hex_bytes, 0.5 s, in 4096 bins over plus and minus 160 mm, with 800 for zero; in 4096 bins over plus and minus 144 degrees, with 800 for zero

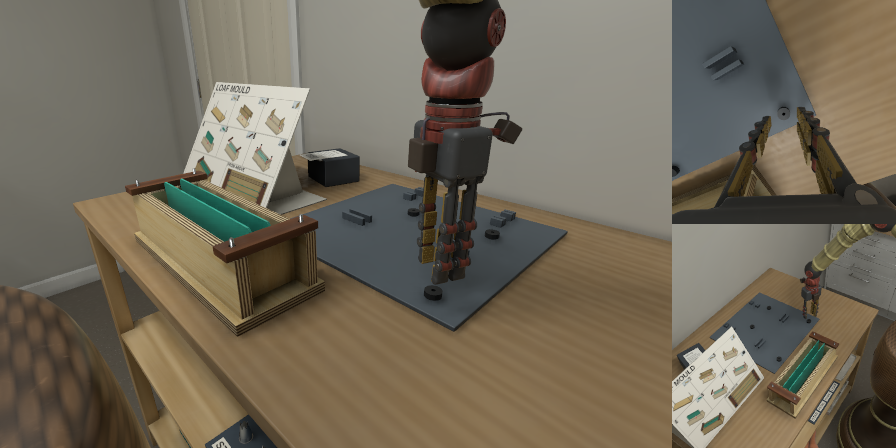R 136 251 457, 0 100 1, 33 0 -95, 42. Base. Camera 325, -1 40 92, 100 1 0

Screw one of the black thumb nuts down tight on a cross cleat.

7F07F7919800802800AE3800800800
